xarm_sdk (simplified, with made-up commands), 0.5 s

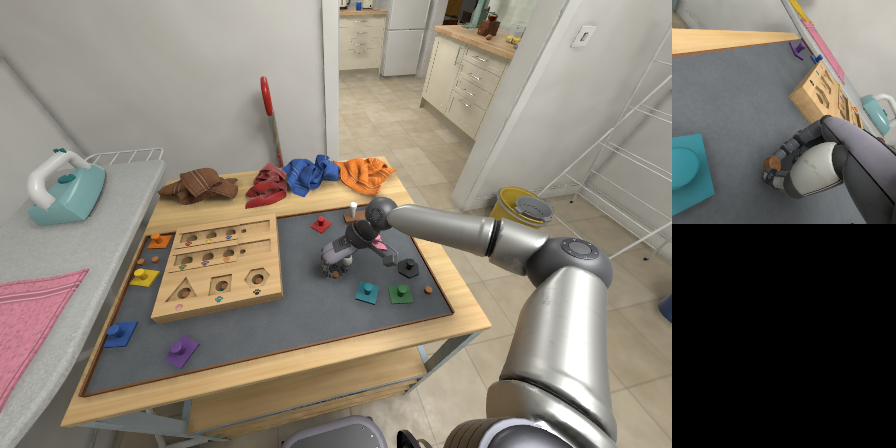R 450 -87 873, 0 3 -100, 0 100 3, 5, tips 13 26 104, 13 51 105, 5 36 59, -8 34 53. Base. Head -12 47. Camera 129 -19 1401, 67 -15 -73, -21 -98 0
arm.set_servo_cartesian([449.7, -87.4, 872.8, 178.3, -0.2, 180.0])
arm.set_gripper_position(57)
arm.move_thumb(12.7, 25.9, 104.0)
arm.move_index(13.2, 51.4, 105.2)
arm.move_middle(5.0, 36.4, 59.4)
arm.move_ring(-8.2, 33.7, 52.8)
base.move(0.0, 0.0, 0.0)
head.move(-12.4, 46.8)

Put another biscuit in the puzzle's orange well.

arm.set_servo_cartesian([460.6, -61.1, 919.2, 178.1, 4.2, 179.9])
arm.set_gripper_position(0)
arm.move_thumb(13.5, 31.7, 102.7)
arm.move_index(13.8, 46.2, 103.8)
arm.move_middle(5.0, 36.4, 58.0)
arm.move_ring(-8.2, 34.7, 51.1)
base.move(-0.1, 0.2, 0.0)
